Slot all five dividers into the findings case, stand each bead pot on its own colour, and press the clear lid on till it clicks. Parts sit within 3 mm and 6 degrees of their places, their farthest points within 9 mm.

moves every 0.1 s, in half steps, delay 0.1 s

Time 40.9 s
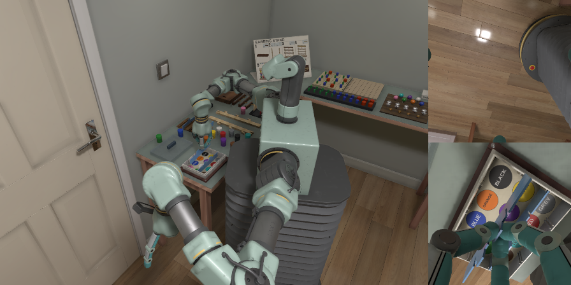C537 R485726535501600504583502444000t500491646i506504646m494504646e521668593 L473681370500600500481500598142t500582647i571459647m429459647e516646320

hold
hold
hold
hold
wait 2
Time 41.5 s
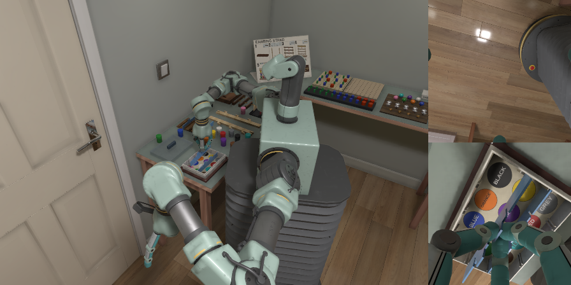C537 R485727535501600504583502444000t500491646i506504646m494504646e521668593 L473681370500600500481500598142t500582647i571459647m429459647e516646320

R502498504
hold
hold
Rt500515491i487488490
hold
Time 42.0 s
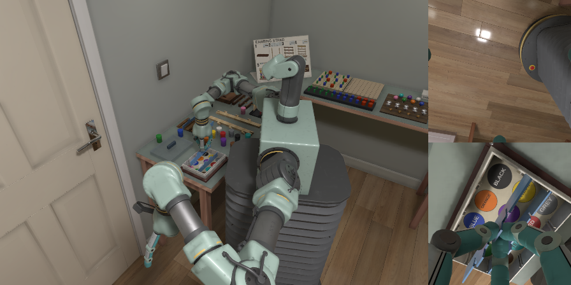C537 R485727535501600504583502444000t500491646i506504646m494504646e521668593 L473681370500600500481500598142t500582647i571459647m429459647e516646320

hold
R500500500498502499500
R500502500498504499500
R500506500
R502508501
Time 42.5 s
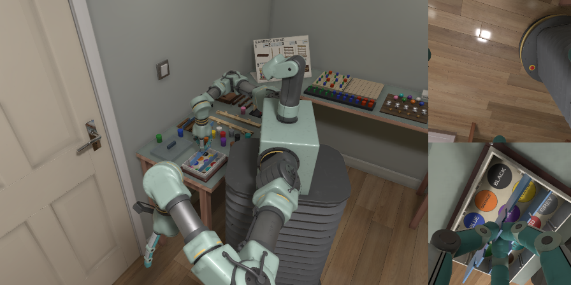C537 R484728535501600503582501443000t500491646i506504646m494504646e521669593 L473681370500600500481500598142t500582647i571459647m429459647e516646320

R502510501500502500500
R502508501
R501506498i488488490m513488490
R499502497
